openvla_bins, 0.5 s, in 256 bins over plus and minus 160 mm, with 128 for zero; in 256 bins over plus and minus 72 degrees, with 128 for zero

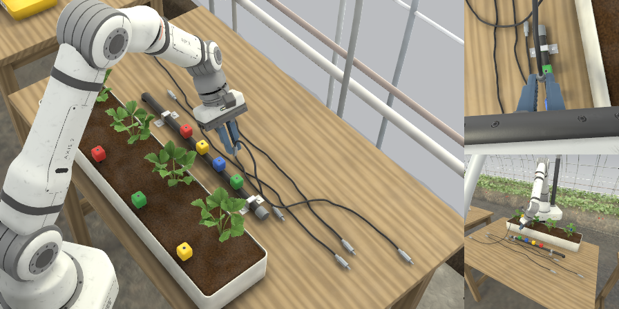R 1 -19 1460, 29 85 44, -83 45 -32, 11. Base. Camera 1252, 1 -64 -77

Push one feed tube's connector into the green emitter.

130 154 146 119 130 129 0 128 128 128
